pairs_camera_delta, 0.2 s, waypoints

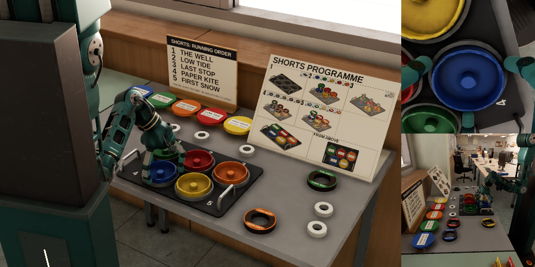R -121 106 1567, 3 85 53, -100 3 0, 105, tips 0 -61 153, 52 30 153, -53 31 153. Base. Camera 954, -2 -85 -53

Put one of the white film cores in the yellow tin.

position x=+0 y=-2 z=-1 grip=+2 thumb thumb_x=+0 thumb_y=-1 thumb_z=+0 index index_x=+2 index_y=+1 index_z=+0 middle middle_x=+0 middle_y=+0 middle_z=+0 | base forward=+0 left=+0 turn_left=+0.0
